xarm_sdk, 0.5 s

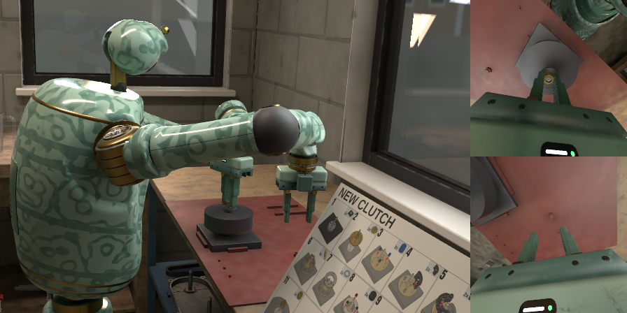R 500 -196 110, 0 0 -100, 98 -18 -1, 44. L 373 -56 113, 0 0 -100, -41 91 -1, 18. Base. Camera -57 -1375 571, 31 92 -24, 95 -30 5
right.set_servo_cartesian([499.5, -196.0, 110.2, -179.7, -0.2, 79.4])
right.set_gripper_position(339)
left.set_servo_cartesian([373.5, -56.0, 112.8, -179.7, 0.2, -156.0])
left.set_gripper_position(140)
base.move(0.0, 0.0, 0.0)

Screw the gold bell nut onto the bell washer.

right.set_servo_cartesian([499.4, -196.2, 110.2, -179.7, -0.2, 79.4])
right.set_gripper_position(335)
left.set_servo_cartesian([373.1, -56.5, 113.3, -179.7, 0.1, -155.9])
left.set_gripper_position(256)
base.move(0.0, -0.1, 0.0)
